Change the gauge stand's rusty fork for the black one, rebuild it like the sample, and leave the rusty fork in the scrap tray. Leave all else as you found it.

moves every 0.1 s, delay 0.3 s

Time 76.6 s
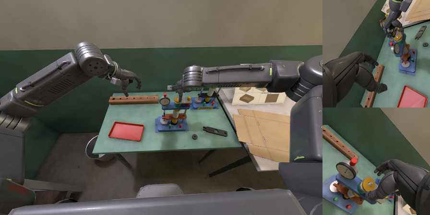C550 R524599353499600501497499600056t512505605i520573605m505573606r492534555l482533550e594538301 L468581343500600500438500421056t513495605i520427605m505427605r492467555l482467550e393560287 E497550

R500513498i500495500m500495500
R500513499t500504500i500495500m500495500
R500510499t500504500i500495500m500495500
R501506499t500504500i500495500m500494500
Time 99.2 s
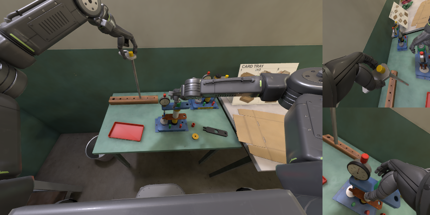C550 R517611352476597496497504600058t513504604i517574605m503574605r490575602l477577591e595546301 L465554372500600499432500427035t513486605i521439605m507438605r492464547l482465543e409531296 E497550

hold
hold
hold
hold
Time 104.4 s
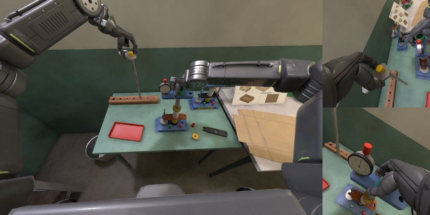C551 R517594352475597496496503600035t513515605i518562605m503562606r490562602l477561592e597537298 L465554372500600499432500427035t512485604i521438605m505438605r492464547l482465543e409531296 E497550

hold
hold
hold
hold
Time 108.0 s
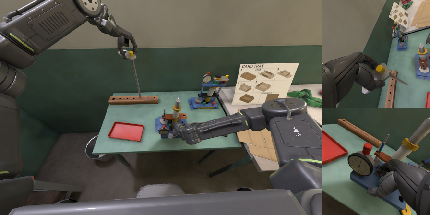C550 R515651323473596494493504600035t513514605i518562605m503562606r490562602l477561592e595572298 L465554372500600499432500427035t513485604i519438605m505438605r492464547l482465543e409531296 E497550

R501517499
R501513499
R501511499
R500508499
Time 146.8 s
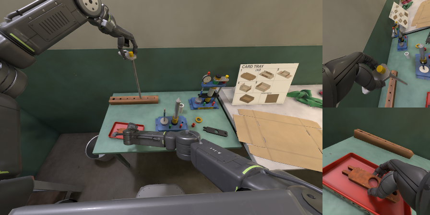C550 R445667337464593508512496599035t512514605i520561606m504561605r492536547l482535543e526603289 L465554372500600499432500427035t513486605i521439605m505439605r492464547l482465543e409531297 E497550

hold
hold
hold
R501502499t503534489i498482495m501484494
Rt501512498i499494499m501494499
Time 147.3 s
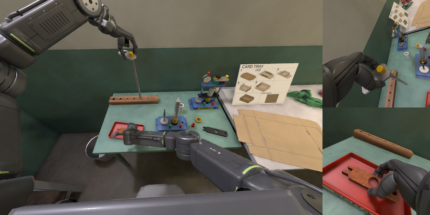C550 R445668338464593508512496599035t512514605i520561606m504560605r492536547l482535543e526603289 L465554372500600499432500427035t513486605i521439605m505439605r492464547l482465543e409531297 E497550

Rt500499500i500501500m499500500
Ri500502500m499501500
Rt500499500i500502500m499502501
Ri500502500m499503501
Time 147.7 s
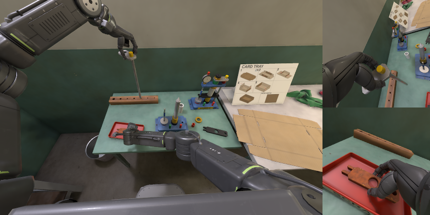C550 R445668338464593508512496599036t512512605i520561606m505560605r492536547l482535543e526603289 L465554372500600499432500427035t513486605i521439605m505439605r492464547l482465543e409531297 E497550

Rt500496499i500505500m500507501r500499501l500500501
Rt501492499i500510500m500515501r500500503
R502502499m501519501r500498505l501498504
Rt501497500i500504499m501518500r500499503l500499503
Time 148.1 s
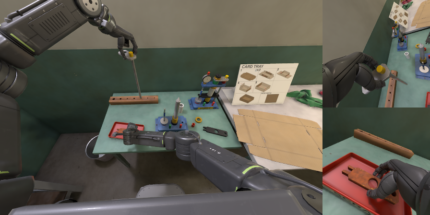C550 R444668338464593508512496599040t512510605i520563606m504561604r492536547l482535543e526603289 L465554372500600499432500427035t513486605i521439605m505439605r492464547l482465543e409531297 E497550

R502501499t500502501m501513500r500498503l500499505
R502497499t500503501m500508500r500499503
R502490499m500497500r500500504l501499503
R502478499m500495500
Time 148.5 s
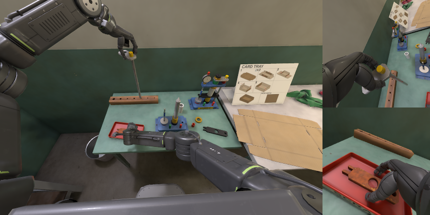C550 R445668338464593508512496599060t513503604i520572605m506579605r492535551l482534546e526603289 L465554372500600499432500427035t513486605i521439605m505439605r492464547l482465543e409531297 E497550

R503466499t500501500m500494501
R510454496500499499500m500494501e522490519
R520448492499498498500t500502500i500499500m500499500e531488522
R534449487499497496500t500512499i500494500m500495499r500500498l500500499e542488523
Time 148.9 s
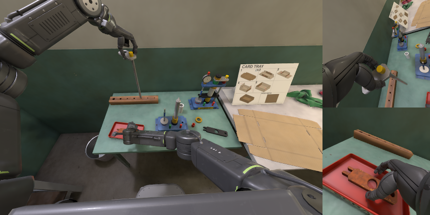C550 R445662337464593507512497599056t513506605i520572605m506577605r492534555l482533550e529602290 L465554372500600499432500427035t513486605i521439605m505439605r492464547l482465543e409531296 E497550

R545454484498497495500t500500499i500500501m500498500r500499500l500501500e549489520
R552458481498496495500t500497500e552482521
R554461480498495494500i500503500r500500501l500500501e551455533
R557464480498495494500e548432538
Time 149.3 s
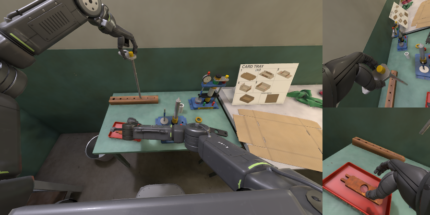C550 R452647335466594506510497599046t513512604i520569605m506573605r492534555l482533550e542598297 L465554372500600499432500427035t513486605i521439605m505439605r492464547l482465543e409531296 E497550

R560468481498496493500e546424534 Lt505461485i497520494m500518493
R564472483498498493500e547432521
R565476485498499494500e547437511
R567481488498500495500e547440503
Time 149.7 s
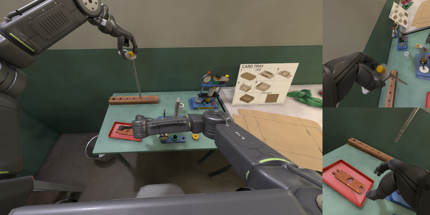C550 R470634328472596504504498600053t513507604i520572605m506572605r492534556l482533550e559581308 L465554372500600499432500427035t513486605i520439605m505439605r492464547l482465543e409531296 E497550

R568486490498501495500e546440497
R570492493498502495500e546444491
R571496495498503495500e550456483
R571501497498503496500
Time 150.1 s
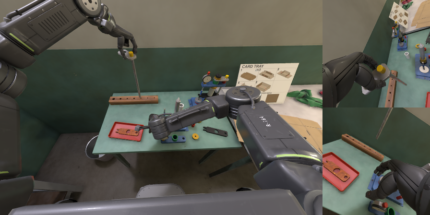C550 R494626323478597502503499600053t513506605i520572605m506572605r492534556l482533550e575560310 L465554372500600499432500427035t514486605i519439605m505439605r492464547l482465543e409531296 E497550

R571504499499504497500
R570507500499505497500
R569509501500505497500e560507453
R568511502500505497500e558516444 Lt502461485m500517493
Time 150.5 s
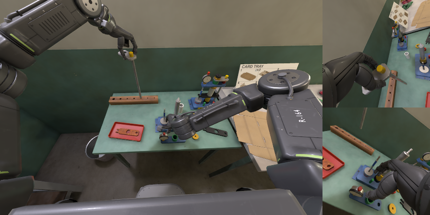C550 R515625322482598501506500600053t513506605i520572605m506572605r492534556l482533550e593550303 L465554372500600499432500427035t514486605i519439605m505439605r492464547l482465543e409531296 E497550

R568513504500505497500e552519440
R568514507500505498500e544516439
R567516509500506498500e533510446
R566519511500506498500e524505455
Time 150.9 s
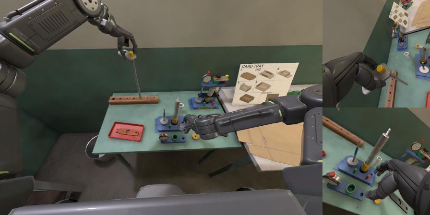C550 R538628323484599502511500599053t513506605i520572605m506572605r492534556l482533550e613553284 L465554372500600499432500427035t513486605i519439605m506439605r492464547l482465543e409531296 E497550

R564520513501506497500
R563522514501506498500
R561523516501506498500 Lt506461485m498518493
R561525516501506498500
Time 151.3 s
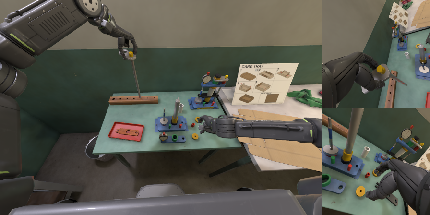C550 R561635327486599502518500598053t513506605i520572605m506572605r492534556l482533550e622557267 L465554372500600499432500427035t512486604i520439605m507439605r492464547l482465543e409531297 E497550

R559527517501506498500
R552531514500505498500
R542536512500504498500
R528539507500503499500
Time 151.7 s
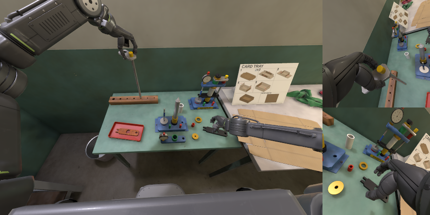C550 R582643332489599504524499597053t513506605i520572605m506572605r492534556l482533550e625558261 L465554372500600499432500427035t513486605i520439605m506439605r492464547l482465543e409531297 E497550

R517538504
R507530501
R502520500
R499510499
